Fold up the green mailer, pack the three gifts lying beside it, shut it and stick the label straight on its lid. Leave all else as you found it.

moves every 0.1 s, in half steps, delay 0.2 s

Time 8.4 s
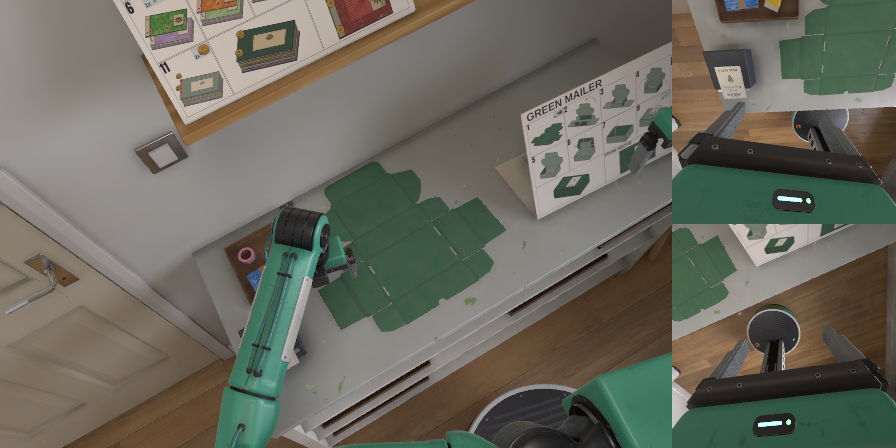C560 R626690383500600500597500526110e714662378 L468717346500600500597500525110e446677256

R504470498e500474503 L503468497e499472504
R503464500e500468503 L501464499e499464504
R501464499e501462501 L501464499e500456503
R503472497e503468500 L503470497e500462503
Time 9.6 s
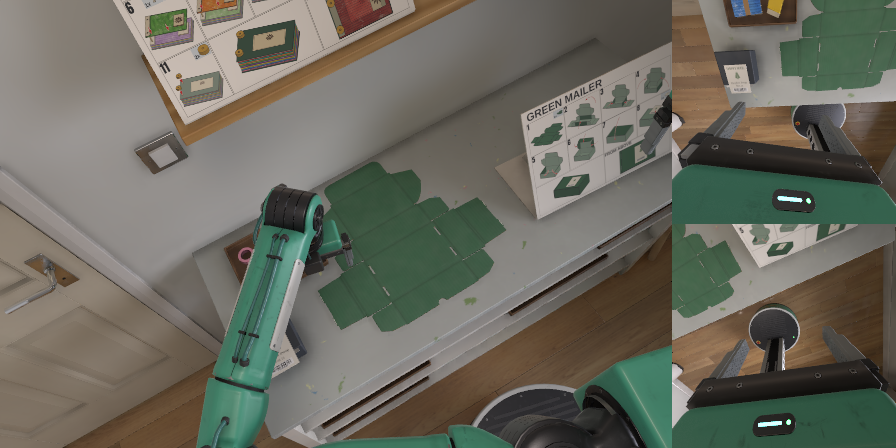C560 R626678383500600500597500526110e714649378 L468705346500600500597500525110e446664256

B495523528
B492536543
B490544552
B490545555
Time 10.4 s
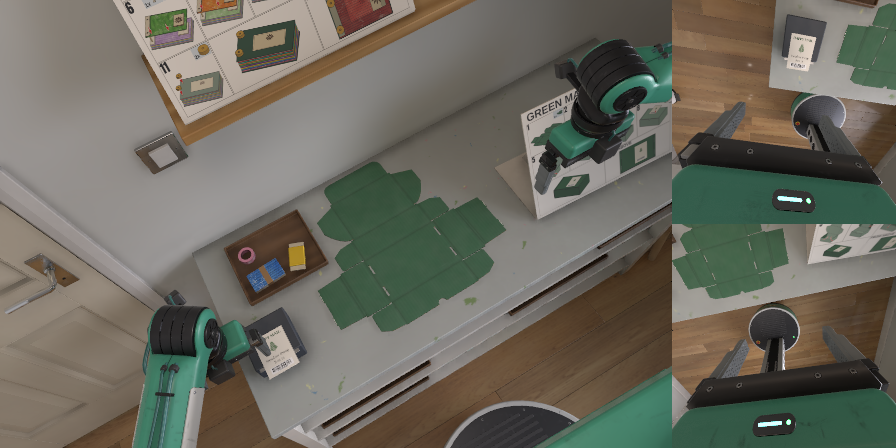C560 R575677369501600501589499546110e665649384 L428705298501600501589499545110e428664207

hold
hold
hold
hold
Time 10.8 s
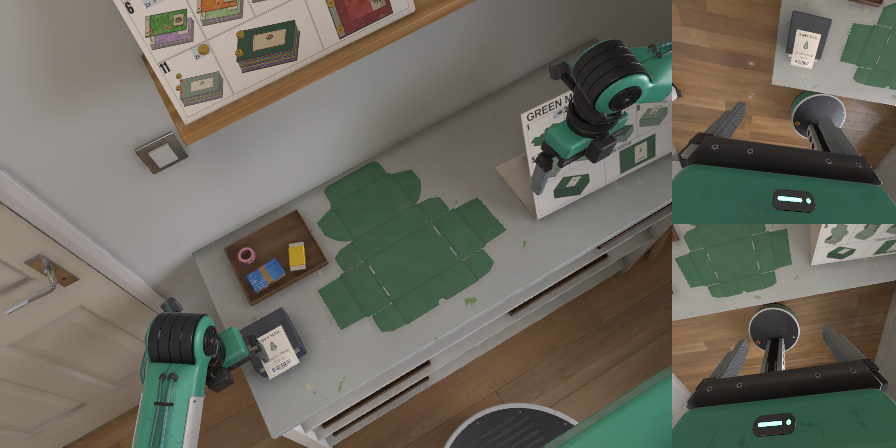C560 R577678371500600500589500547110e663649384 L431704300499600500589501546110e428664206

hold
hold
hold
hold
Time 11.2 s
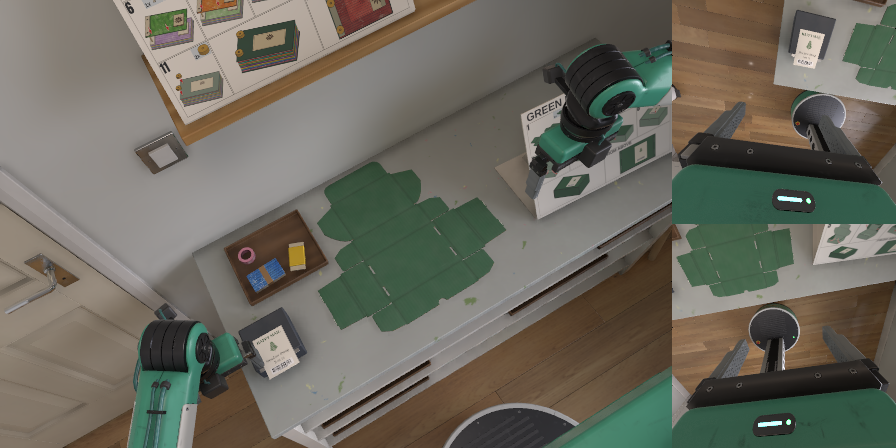C560 R575678370500600500588499547110e663649384 L429705298500600500589500546110e428664206

E498500
E481504
E451510
E421516
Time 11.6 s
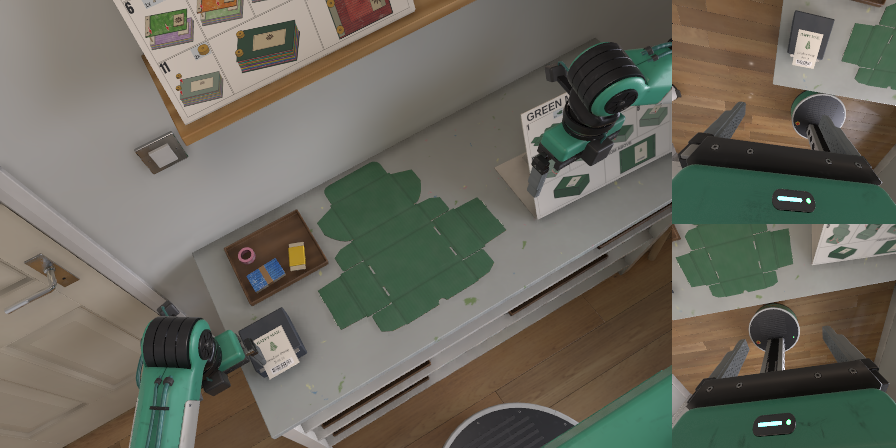C560 R576678370500600500588500547110e663649384 L430705299500600500589500546110e428664206

E403519
E407519
E431514
hold
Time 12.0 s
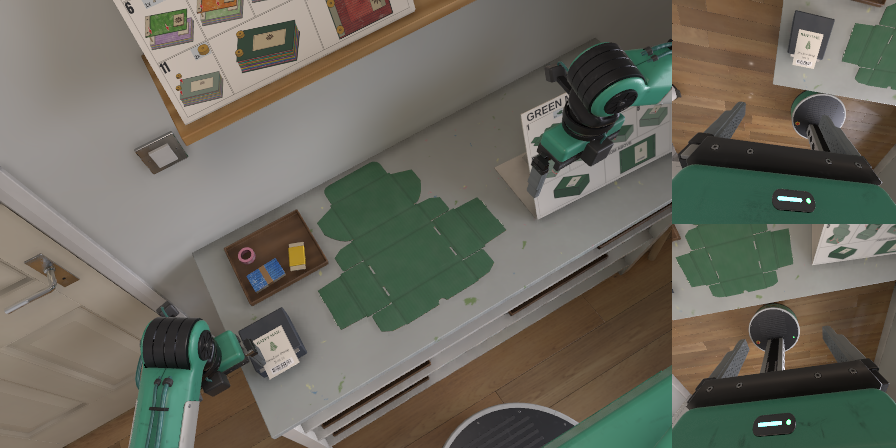C560 R576678370500600500588500547110e663649384 L430705299500600500589500546110e428664206

hold
hold
hold
hold
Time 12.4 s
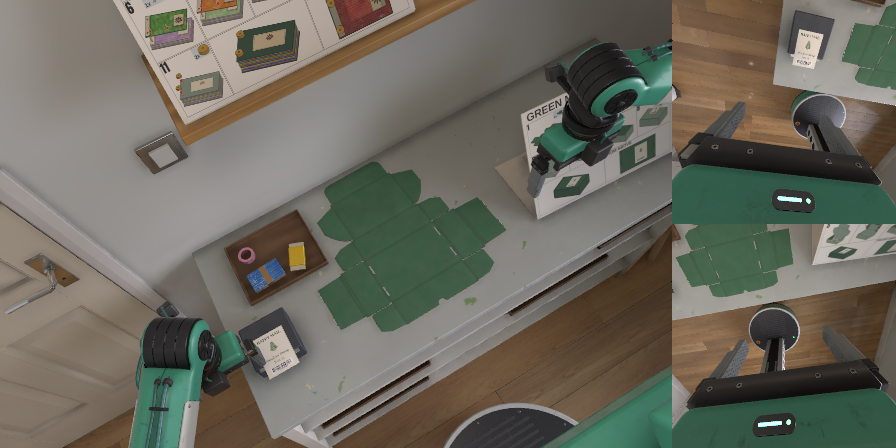C560 R576678370500600500588500547110e663649384 L430705299500600500589500546110e428664206

hold
R503500499 L504500500
R497510505e503494499 L508506511
R493526514500500500492e501492498 L513516522500500500492
R486548529499500502500e496510503 L520534544
R477568540499500502493e487528509 L529548562501500498492
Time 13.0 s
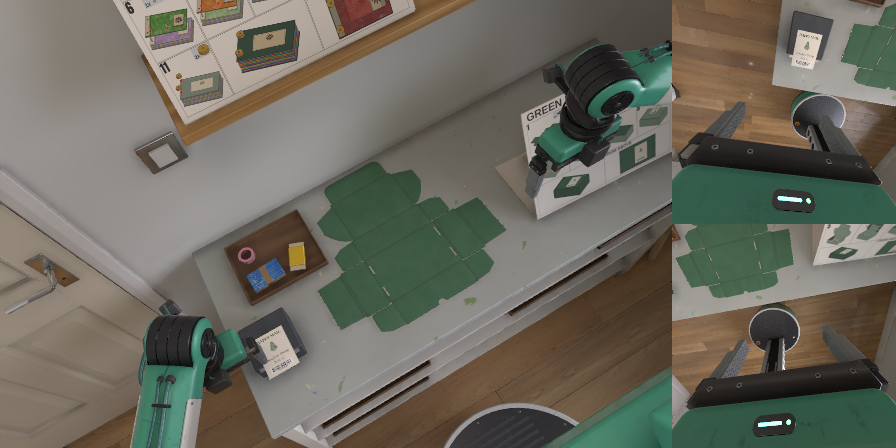C560 R574680371501600500588499547102e663648384 L431707301500600500589500546103e427664208

R473580549499500502500e483538512 L535556573
R471582548501500503493e483542512 L535558576503498499493
R471582548501500503500e478544512 L536558574
R470580545501498503493e477540511 L535558572501500498494
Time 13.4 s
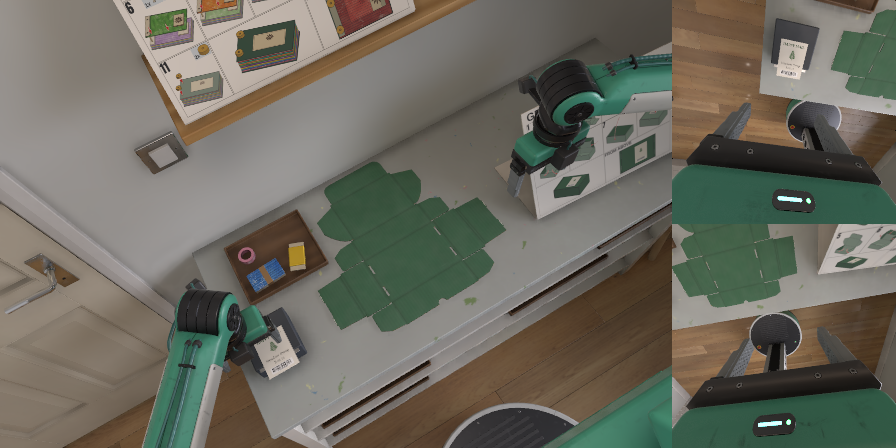C560 R568697382500600499588501547088e660656386 L437719317501600501589499547088e425665223

R470580545500498504500e473536509 L535558572501500498500
R471582548500500504494 L536558574503500499493
R470584550 L535558576
R471582548501500503493 L536558574503498499494
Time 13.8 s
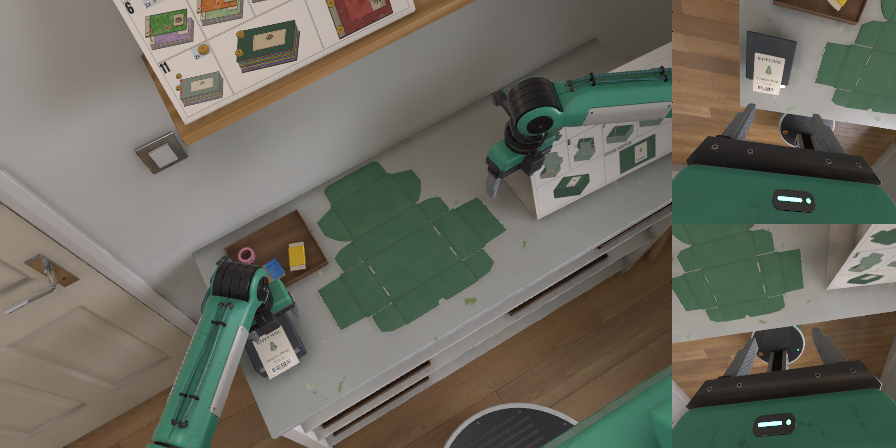C560 R561715392498600498588503547075e655664388 L444732333503600501588497547075e425668241

R469582547 L536558574
R469582547501500503494 L535558573503500499493
R469582547e455538504 L535558573501500498500e528526586
R469580547499500502493e454536502 L535558573501500498493
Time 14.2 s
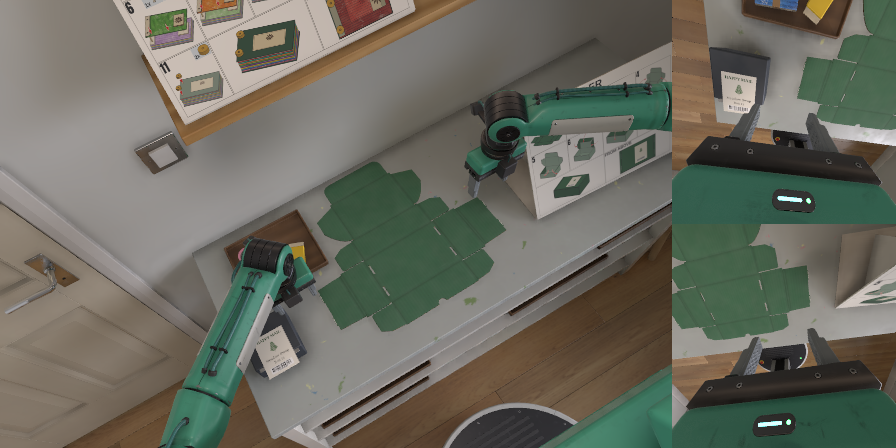C560 R554734403497600498588504547062e648673389 L452746350504600502588496547062e428675259

R468582549500498504500e448542501 L535558576503500499500
R468582549500498504493e447544498 L534558575503498499494
R469580547 L533556573
R468580546501500503494 L535558573503500499494
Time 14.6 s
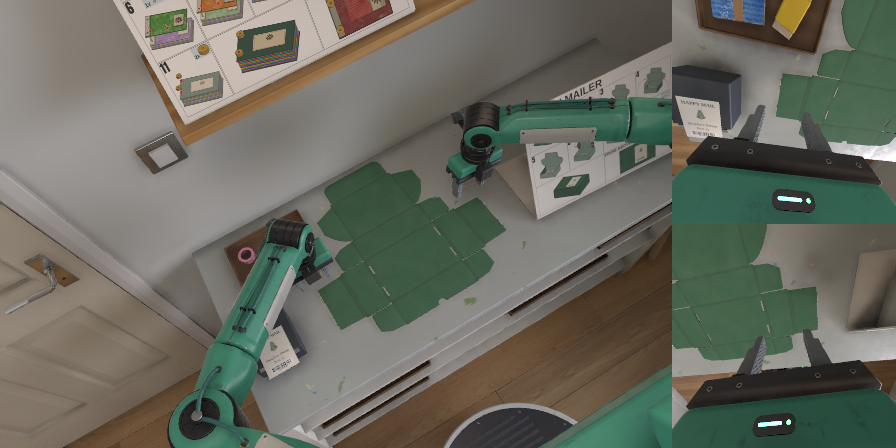C560 R547753414495600497587505548048e638682389 L459759367505600502588495548049e436681277

R468578546 L533556573503500499500
R471572544 L530552565503500499497
R478552529501500503500 L523538548
R487532518 L514522530
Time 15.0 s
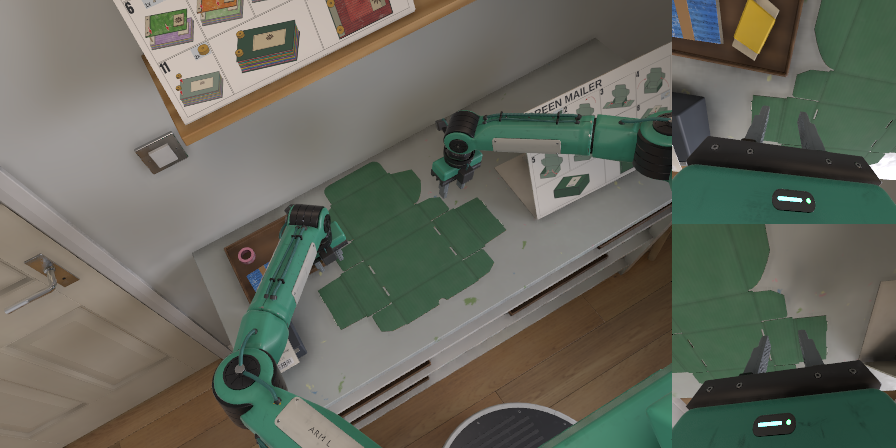C560 R541770425495600496587506548042e625692386 L466772383506600503588493548040e448690292

R494512508 L507506513
R498502499502500501497
hold
hold
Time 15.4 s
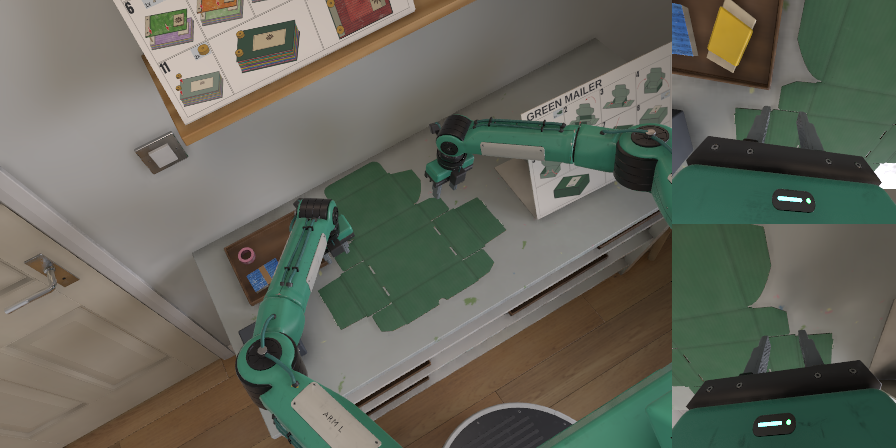C560 R539775427494600497587507548039e621695385 L468775387506600503588493548040e452692296

L500498500
hold
hold
hold
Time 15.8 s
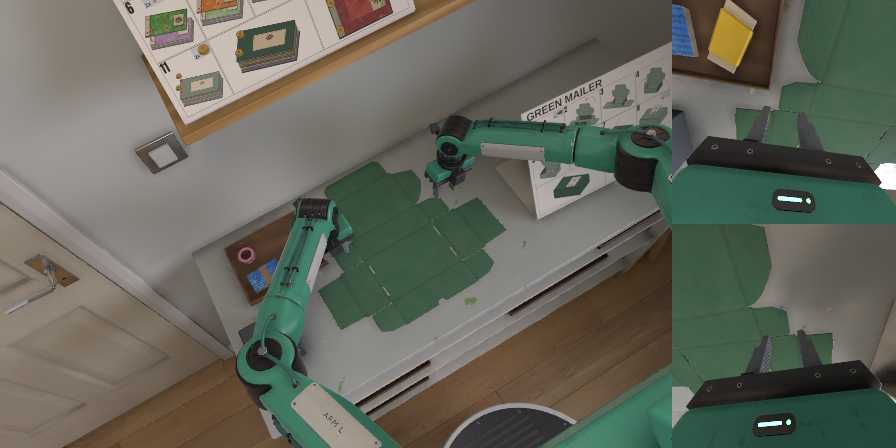C560 R539775428494600497587507548039e621695385 L468775387506600503588493548040e452692296

hold
hold
R499496497 L500496496
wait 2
L502498496
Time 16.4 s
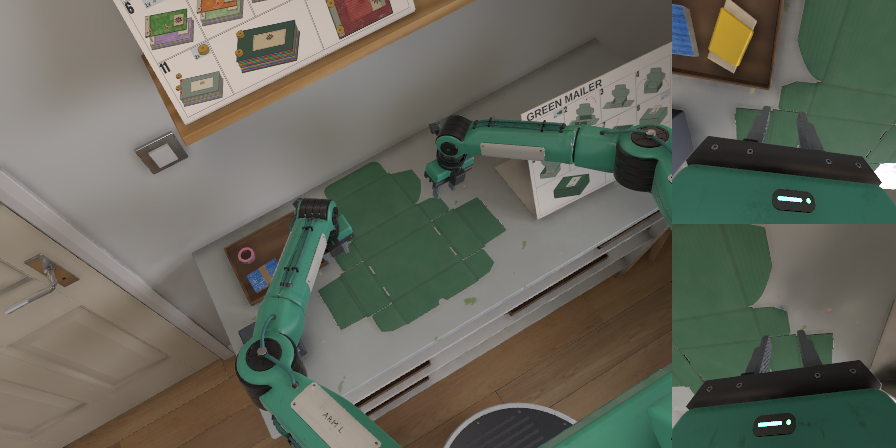C560 R538775427494600497587507548039e621695385 L468775387506600503588493548040e451692296

hold
R501500498
R500508496 L503508499
R500520496 L503522499
R500540496e476518490 L504540500e521520515
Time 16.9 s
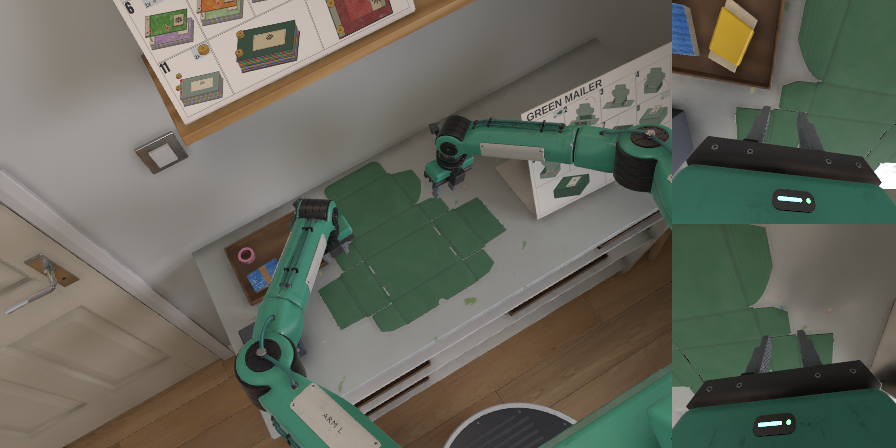C560 R538776427494600497587507548039e620695385 L468776387506600503588493548040e452693296

R498554495 L506552501
R498550495500502500500 L506550501
R499538493 L504538500
R500522496 L505522498
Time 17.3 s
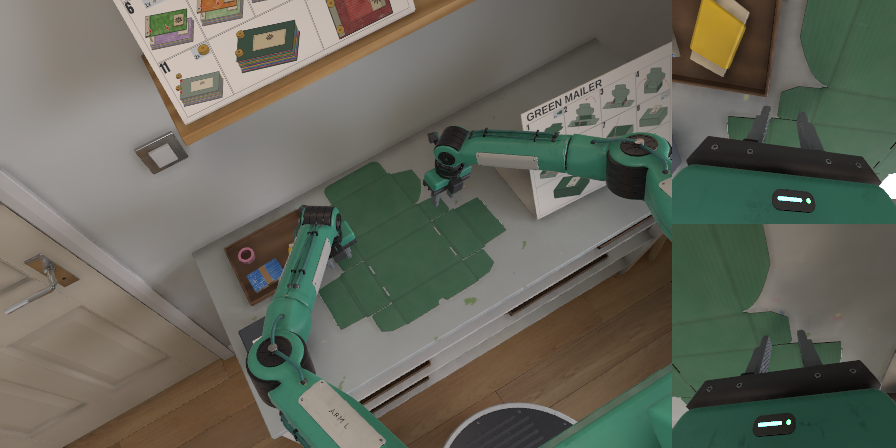C560 R538786427494600496587507548039e617700383 L469786388506600503588493548040e456698298

R500516496 L505514498
R499508497
L501504498
hold
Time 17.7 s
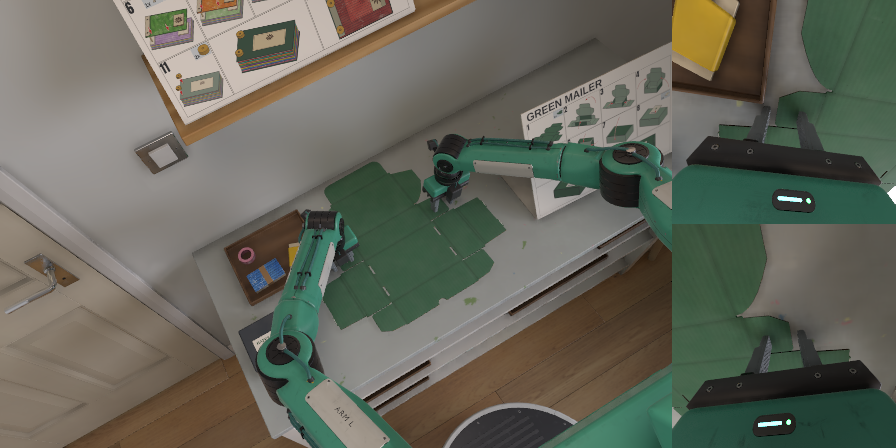C560 R538790426494600497588507548039e615702382 L469790388506600504588493548039e458700299

hold
R494502495 L506502501
R488500492 L513500505
R484498487 L519498507
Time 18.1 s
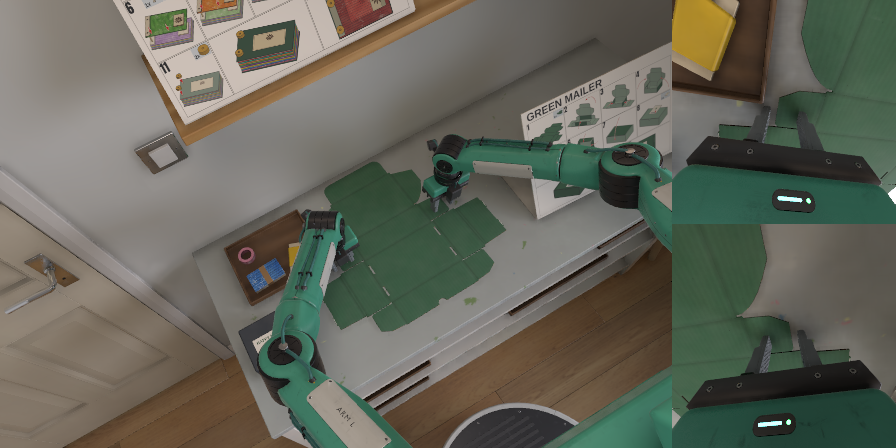C560 R537790426495600497588506548040e614702381 L469790388506600503588494548040e458700299

R485498486 L520498505
R495498484 L517498497
R505498478 L520498488501500498500
R514496467 L531498475
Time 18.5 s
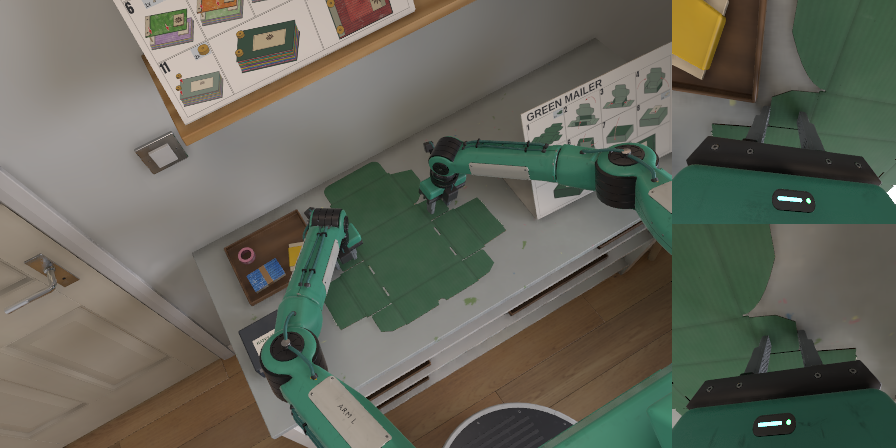C560 R535790425495600497588506548041e614702381 L472790389505600503587494548041e459700300

R525496454e540496509 L539498464e483496485
R531496444e551494510 L545498455e479494480
R535496439e555496507 L549496451501502498500e480498478
R536496438496502503500 L551498447e481500479
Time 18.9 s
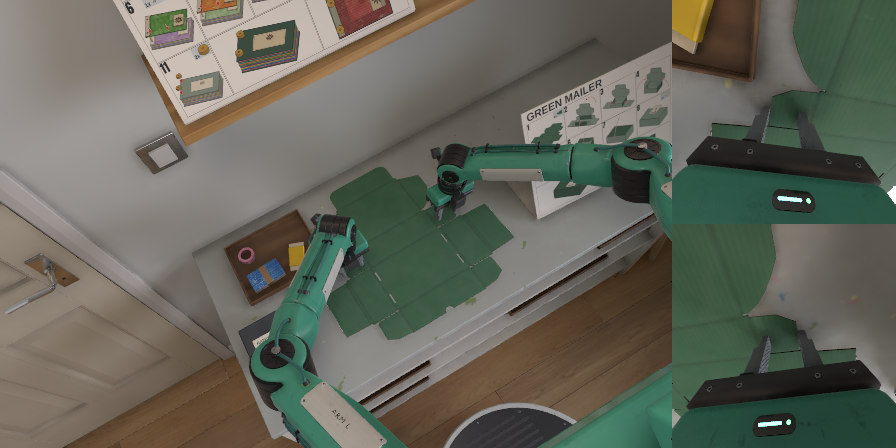C560 R541790417495600498588506548041e624701384 L477790382505600503587494548041e453698296

R536496438 L551498447
R533498443 L546496454500502496500
R528498449499502502500 L542498461
R516496463 L531498473
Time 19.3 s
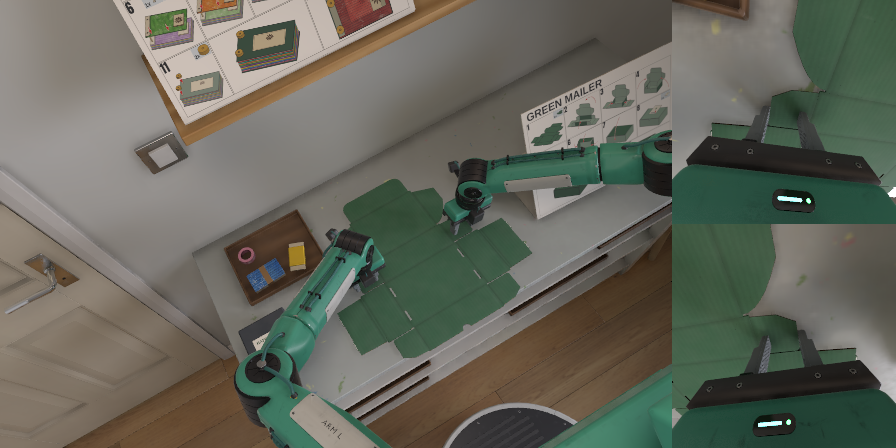C560 R551790405495600497588506547041e637700385 L486790371505600503588494547041e448698290

R509496473 L524496483501502498500
R501492485 L517492493
R494488490 L512486499
R491480491 L510480503
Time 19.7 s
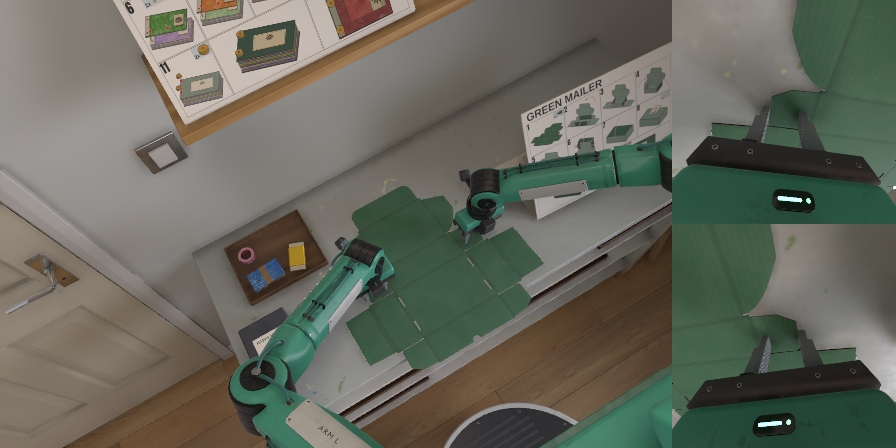C560 R554789401495600498589505546041e641700384 L490789366505600503588495546041e447698288

R489474490 L512476504
R487472491 L515472505
R485472490e491488504 L517472506
R483474489e488488505 L519474507
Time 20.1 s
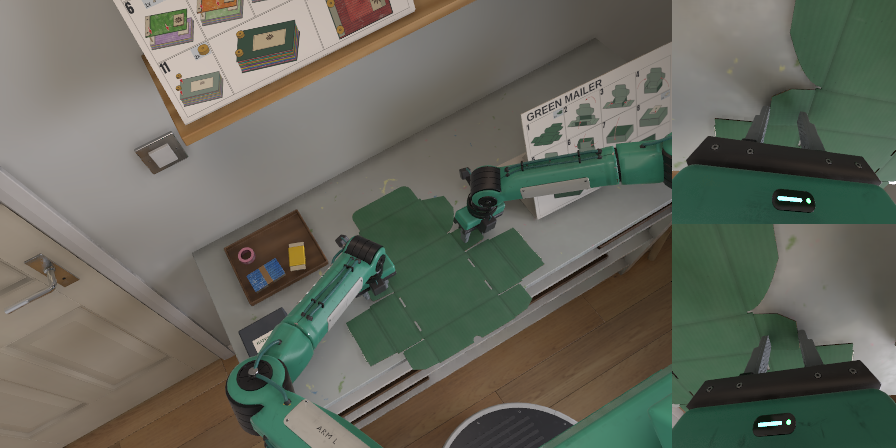C560 R554785400495600498589505546041e642698385 L490785366504600502588495546042e447696288

R485480490497498505497 L517480506503500495496e503492508
R496490496494498512500 L506490501506500488500
R508500502489500521496 L496500496511500479496
R517508506486500529500 L488506489514500471500
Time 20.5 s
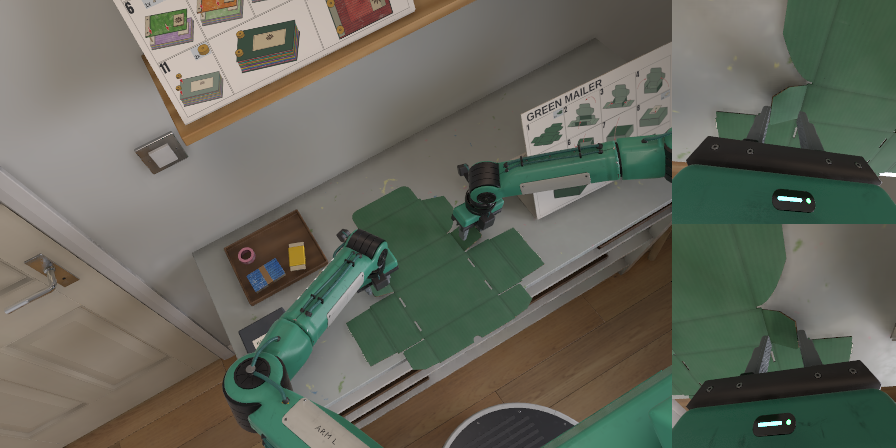C560 R552781399492600496588509546039e643695386 L492781367507600504588492546039e446693288

R517508506484500532500 L484508487516500468500
R515510505484500532500 L486512488516500468500
R512514504484500532500 L490516493518500469500
R507514504486502529500 L493514496516500472500
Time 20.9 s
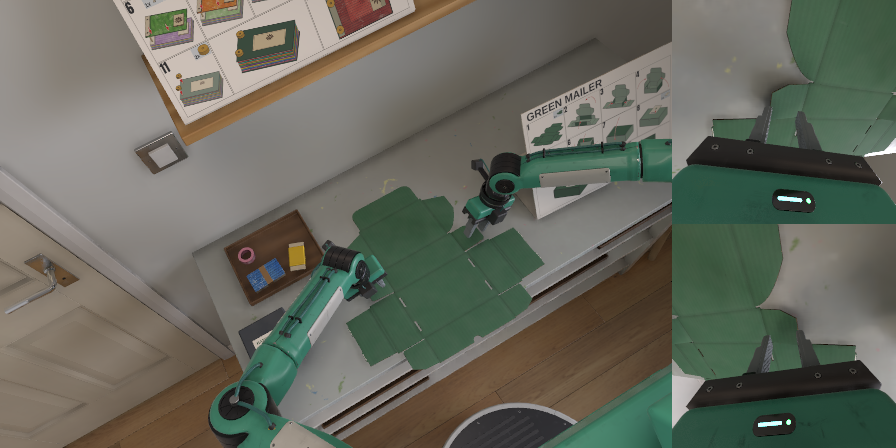C560 R555783401471594484584533544036e655701382 L489783365529594515584467544036e440699275

R504510502489502521500 L495510497512498477500
R494502495495500513500 L508502502506498488500
R484494487 L519494507e505500512
R474478485 L528478512e505490521
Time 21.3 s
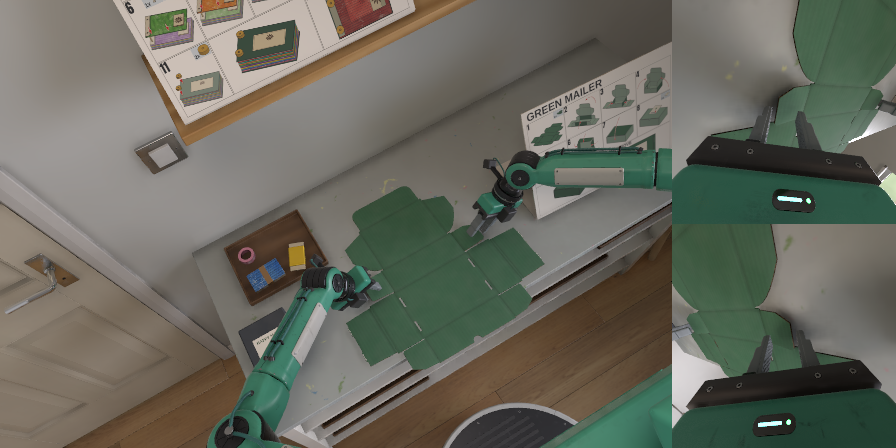C560 R556786401456587477577550540036e660706379 L488786365544587523577450541036e439705268

R471466483 L531466514e505490521
R465466480e476486512 L537468516e510492525
R463474477 L539472520e512494529
R458480477 L542480519e515498532
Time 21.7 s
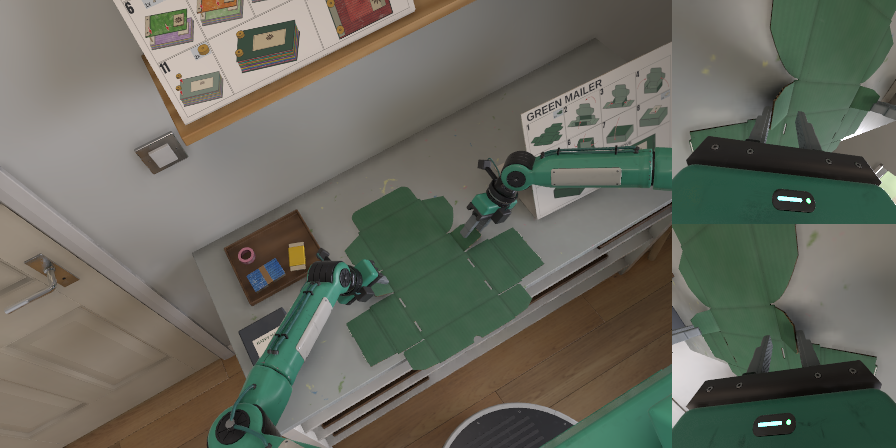C560 R550780398456587477577550540036e657704381 L494780369544587523577451541036e440703272

R460486477 L544486520e517498533
R458494477 L544494520
R460504477 L542504519
R463518477 L538518517
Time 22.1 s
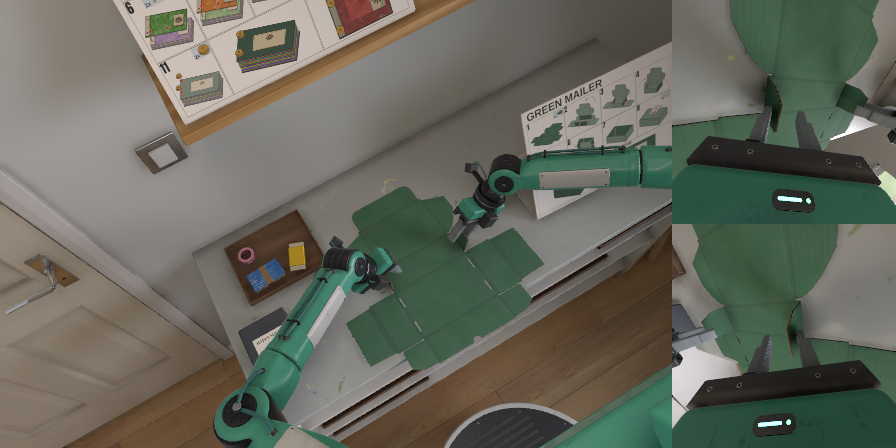C560 R541778394456587477577550540036e651703382 L504777373544587523577451541036e443702279

R468526479 L535526515501500498500
R477530484 L524530510
R487526491 L515526505
R494514495 L508516502
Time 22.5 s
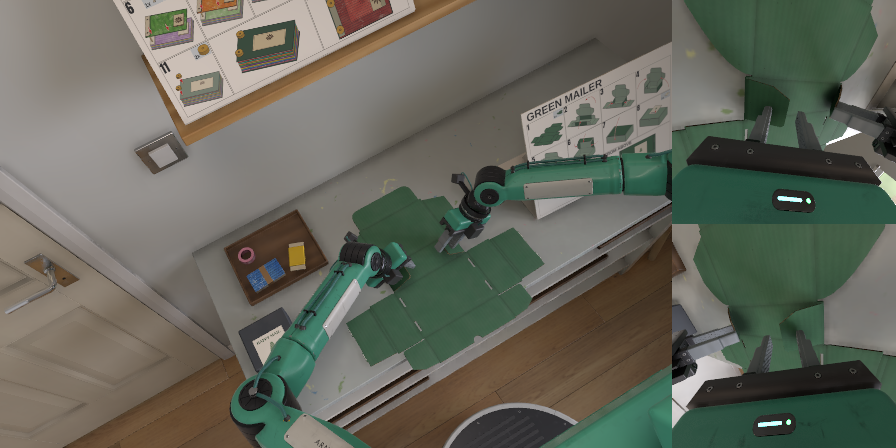C560 R533783390456587477577550540036e644707381 L511783377544587523576450541035e448706284

R499504497500500500500
hold
R501496498 L499498497
R506486501 L494486495
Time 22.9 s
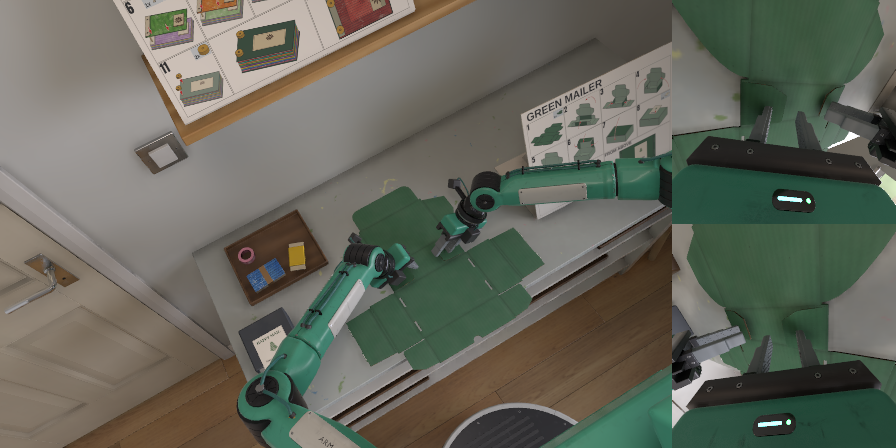C560 R533785389456587477577550540036e643708381 L511785377544587523577450541036e449707284

R517472506 L485472490
R537462516e530476506 L465462480
R554460525501500498500e542470506 L448460469499500502500
R558454527505500491500e537464507 L444454469495500509500
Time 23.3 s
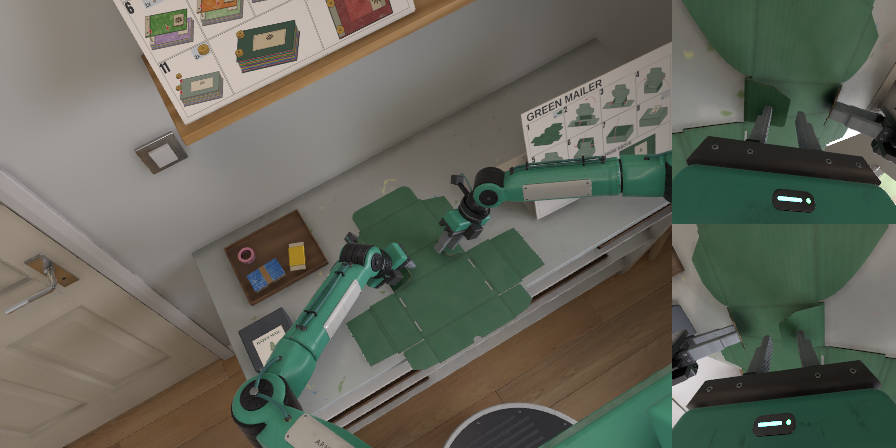C560 R537780391456587477577550540036e647705382 L507780375544587523576450541036e445704281

R550450525508500484500e521458511 L451448473492502516500
R537456516508500484500e505464512 L467454481492502516500
R522464509505500487500e497472510 L479464489494500512500
R510480503502500492500 L492480494495500506500
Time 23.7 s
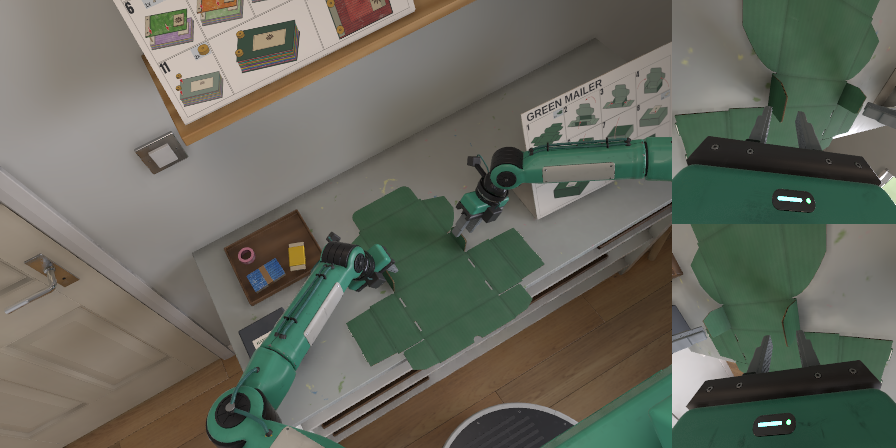C560 R547770397463591482581541542036e654697384 L497770370536591519581459542036e439696277

hold
L501500498499500502500
L501498498
hold
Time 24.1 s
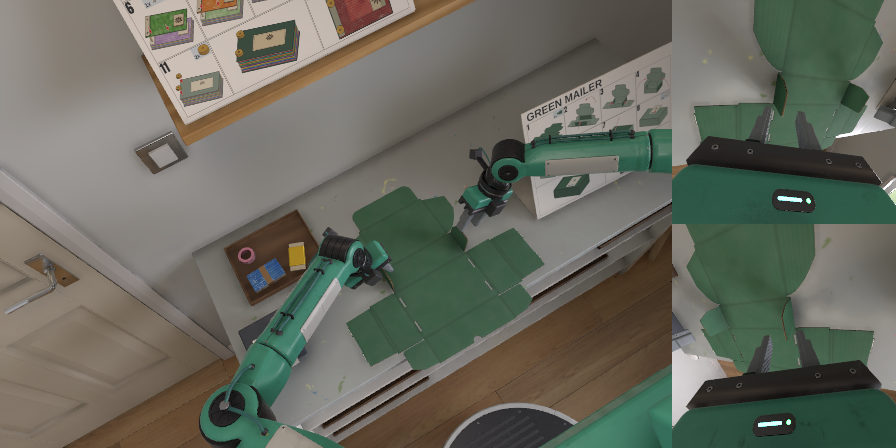C560 R548768398467593482582538542036e654695384 L496768369533593517582463543036e439694277

R502498496503500499495 L504498497500500500505
R505500487508500493500 L513500497498500508500
R511500474516500486488 L524502497495500518509e516484535
R518500464523502480500 L534502495492500525500e524474550
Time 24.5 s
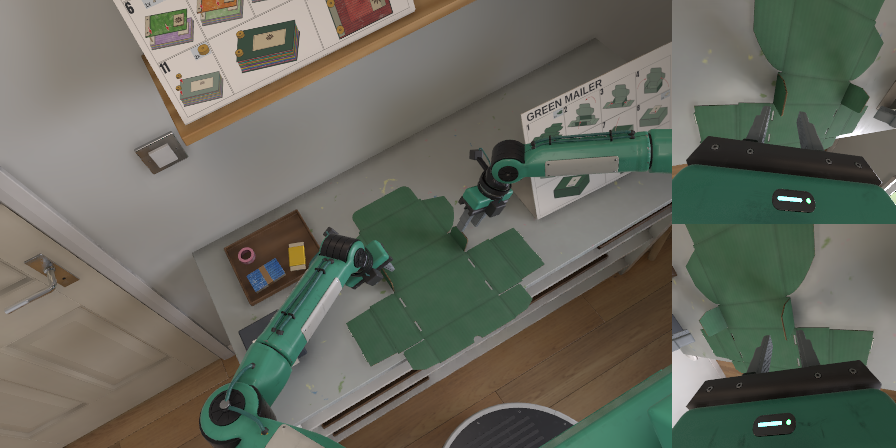C560 R549768396469594485583535543031e654694385 L497768369531594516583465544041e439693279

R522502457528502476493 L541500494489500530509e536478563
R523504449529502474500 L546502494490498533500e543484566
R524506440529502479494 L549508491493498532516e546488564
R526510421528502489500 L557520480498500526500e546500555
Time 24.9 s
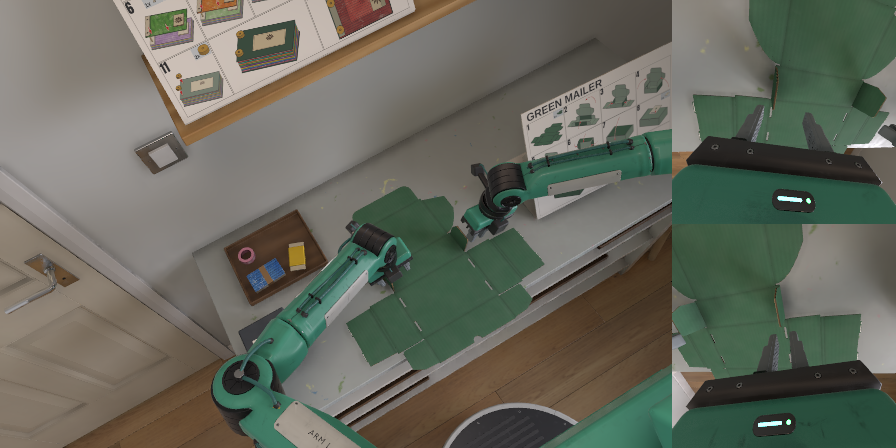C560 R553769388485599504588512547017e651690386 L505769368510599510588486546058e446688291

R527512406525502499497 L563534469503500520510
R527514397522502505500 L557550466505500512500
R526516396522500509494 L544562471505500507500
R524518400521500511500e488548487 L522562482
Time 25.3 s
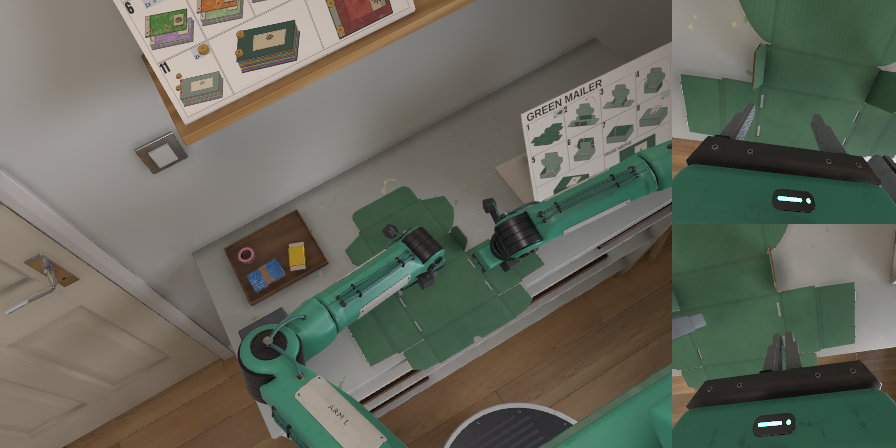C560 R559772369488596524589500546006e650694385 L518776363495599511589500546084e454691299

R524526400521500511500e479556485 L508556493
R519540409520500510500e473568478 L499540497
R516556419520500510500e471578469 L499526497
R512566437516500508500e474572467 L501516498
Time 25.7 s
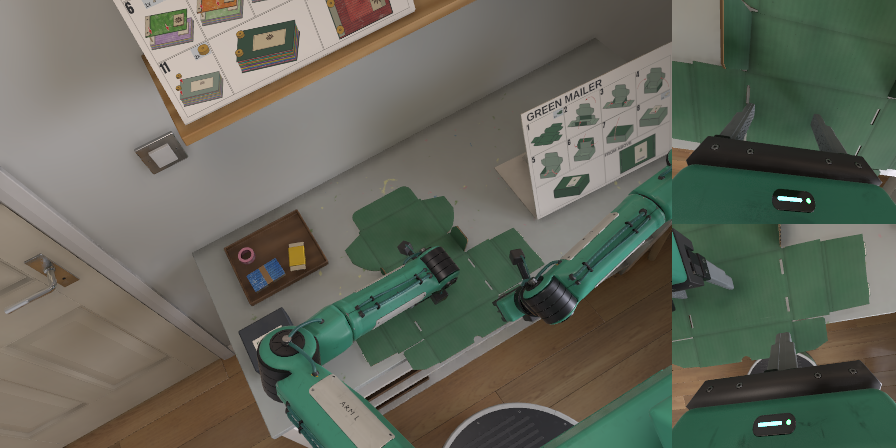C560 R564778348480590539589500546000e646707381 L521789361493599512589501546084e458698300

R508566457512500506500e481560470 L499518497
R504554479e490538479
R500540496e496520489 L499518497
R499520502
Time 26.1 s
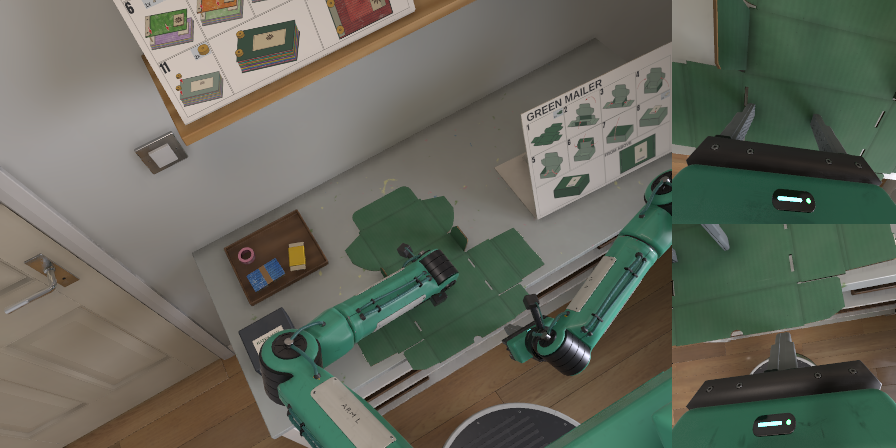C560 R566792338476585547589500546000e641720375 L521789361494599512589500546083e458699300

hold
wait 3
R501500503
hold
R499500502
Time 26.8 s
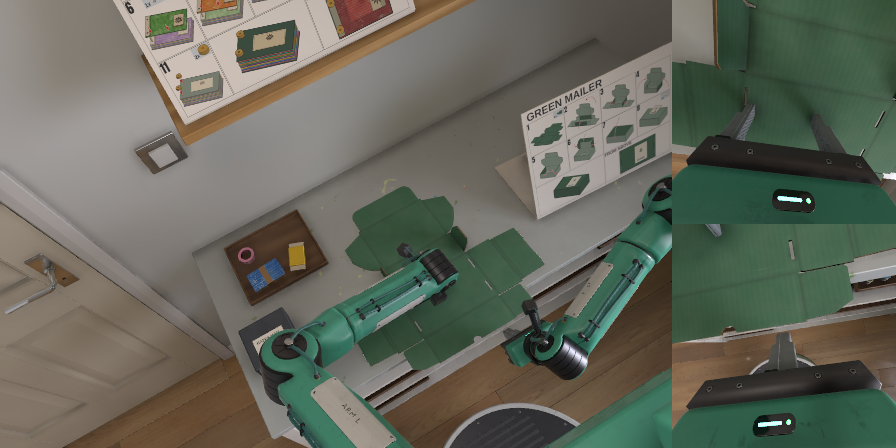C560 R566795338476585547589500546000e642721375 L521789361494599512589500546083e458699300

hold
hold
hold
R495494511
R487488521
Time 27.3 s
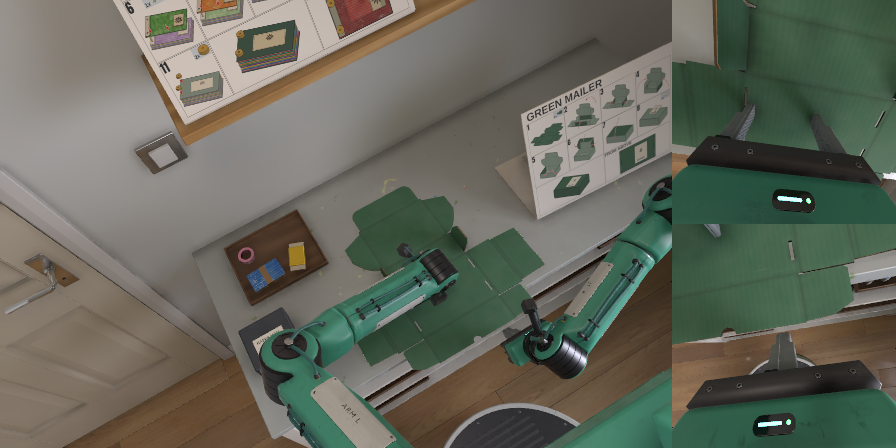C560 R566795338476585547589500546000e642721375 L521789361494599512589500546083e458699300

R490470520
R493454514e499472515
R487450525e497466519
R480454535e498466517
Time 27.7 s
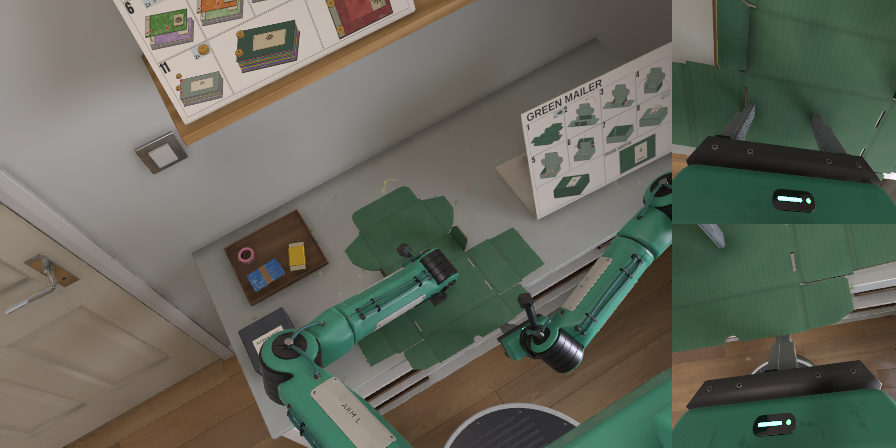C560 R564790341476585546589500546000e642717377 L521789362494599512588500547084e458699300

R476460544e500464518
R474468547e499466515
R473480549e500472513
R474490552498500499500e499474511
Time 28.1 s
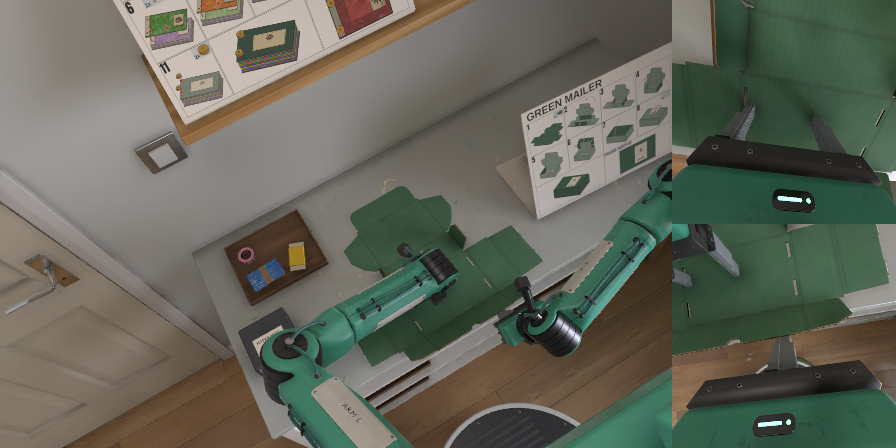C560 R561781348476585546589500546000e642710380 L521789362494599512588500547084e458699300

R474502552491500495500e499474511
R476512548484500492500e497476510
R481518537482500491500e494482508
R486518529484500492500
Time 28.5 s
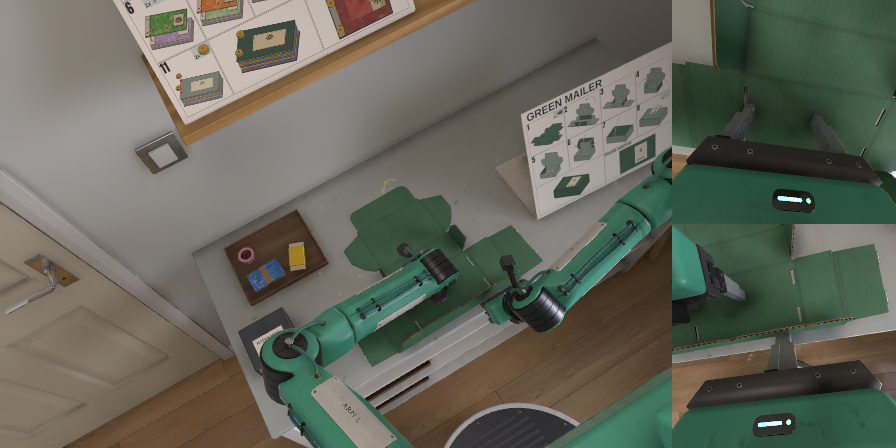C560 R555780358478588542589500547000e641704383 L521789362494599512588500547084e458699300

R492512516
R497504505
R503494495507502504500
R511486483512502506500
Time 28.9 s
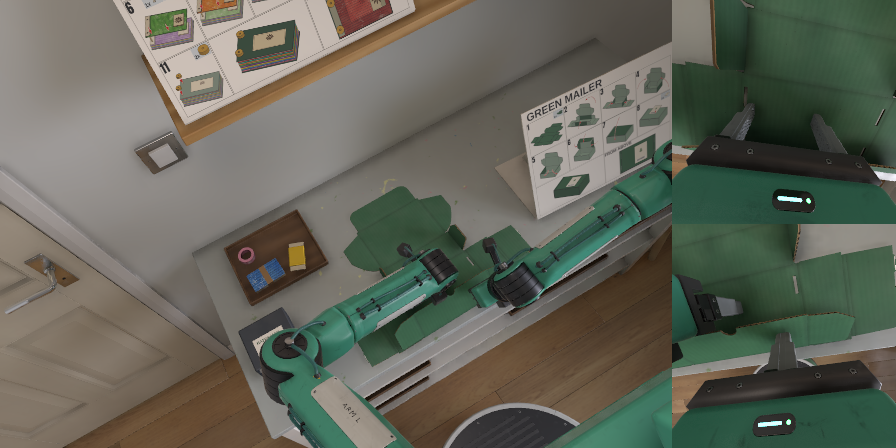C560 R553783363482593533588500547000e641703383 L521789362494599513588500547084e458699300

R532486467514500507500
R553490457511500505500
R570504468507500504500e552506490
R575520489e564498490
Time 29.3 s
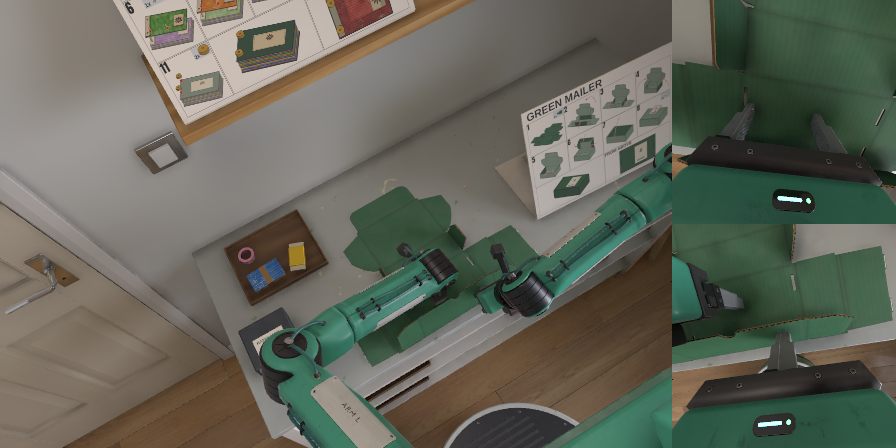C560 R558781358479589541589500546000e645705382 L521789362494599512588500547084e458699300

R568528512504500502500e568494490
R557526529504500502500e566490489
R533518541e546484494
R510508547e521478502
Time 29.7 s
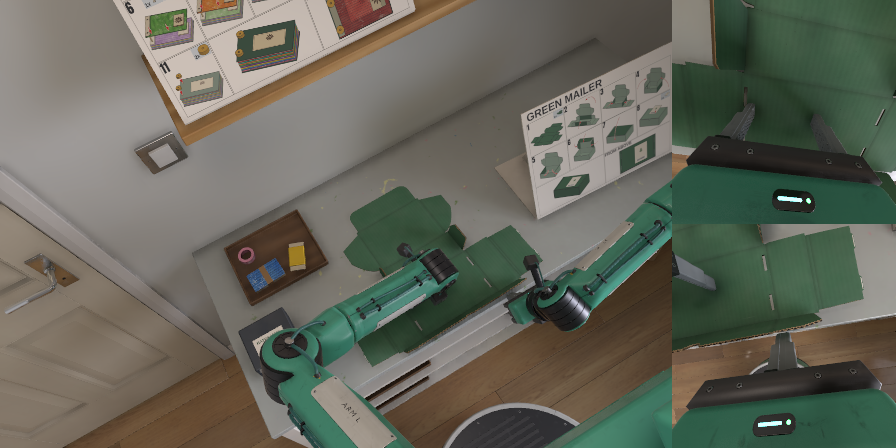C560 R573785357477587544589500546000e660704380 L521789362494599512588500547084e458699300

R487500547e499482506
R471498544e484488510
R460496534496500498500e467490512
R453494526493500496500e454488515
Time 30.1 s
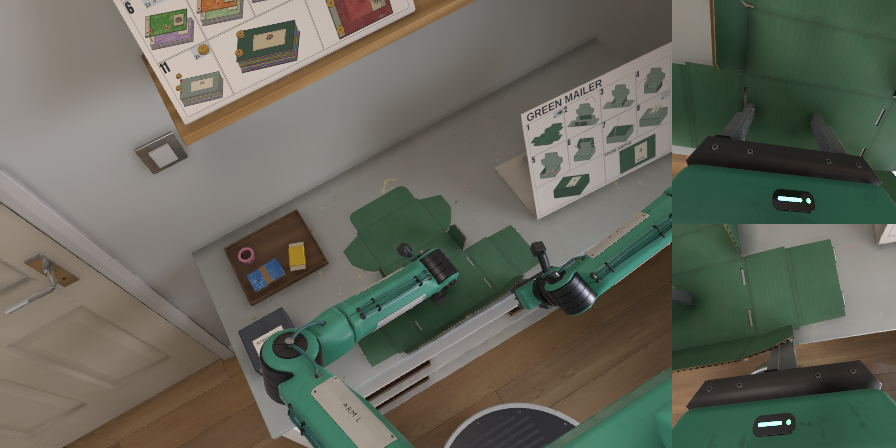C560 R574786368477587544589500546000e661701381 L521789362494599512588500547084e458699300

R453494512482500491500
R456492502473500486500
R460492495470500485500
R465494489468500484500
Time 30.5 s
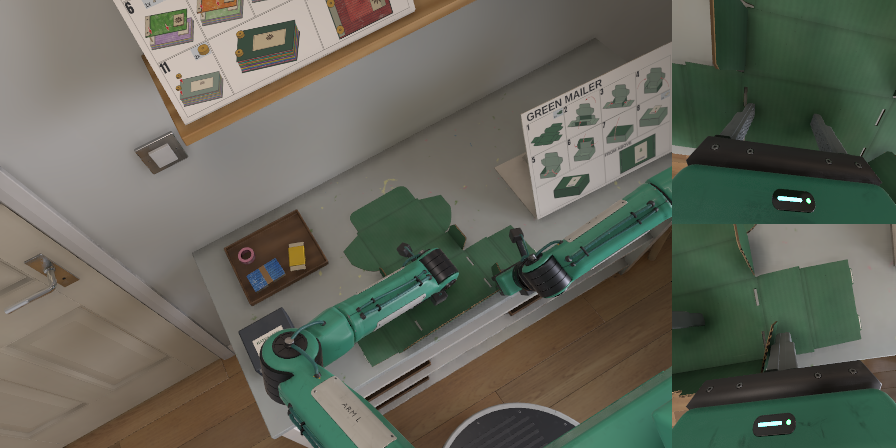C560 R564786372482592535589500546000e651697384 L521789362494599512588500547084e458699300

R466496483468500484500
R470500476468500484500
R477506466473500486500e452502502
R485510459480500490500
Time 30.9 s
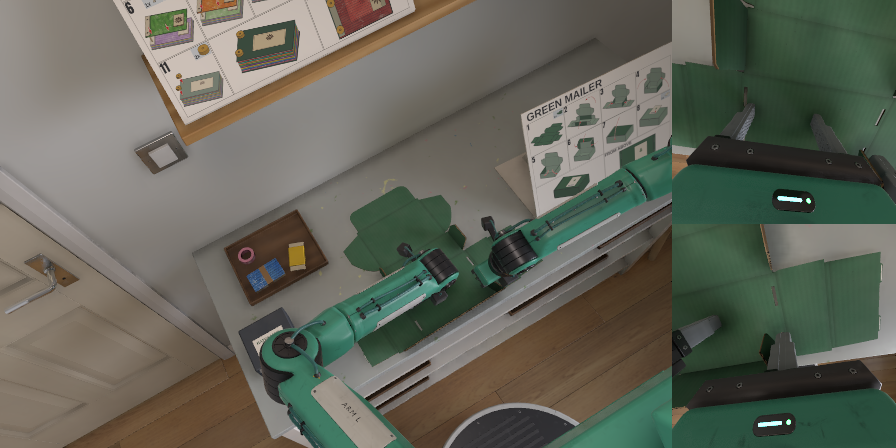C560 R557785370493599512589500546000e641695386 L521789362494599512588500547084e458699300

R497510461489500495500
R505506469
R507504481
hold
